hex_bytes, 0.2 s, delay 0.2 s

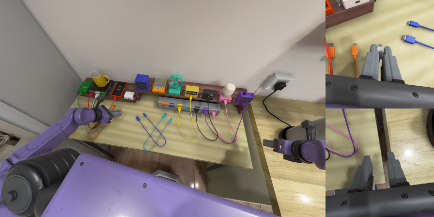R 470 532 161, 7 90 43, 99 0 -16, 28. L -257 613 364, 50 70 50, 71 0 -70, 11. Base. Head 16 57. Camera 679, 0 84 54, 100 0 0

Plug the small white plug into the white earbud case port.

800800800800800800B3488F7F285393880E6D6F08800800800800800
